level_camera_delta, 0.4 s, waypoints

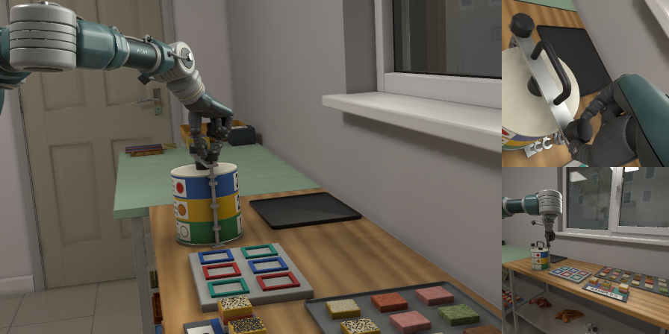R -103 215 1363, 0 100 0, 63 0 77, 14, tips 15 27 124, 15 67 125, 6 45 63, -10 42 56, -22 41 51. Base. Camera 1272, -1 18 98, 100 7 0

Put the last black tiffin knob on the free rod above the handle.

R499505500500500500486t500511497i501490497m500500500r500500500l501499501 B500500500
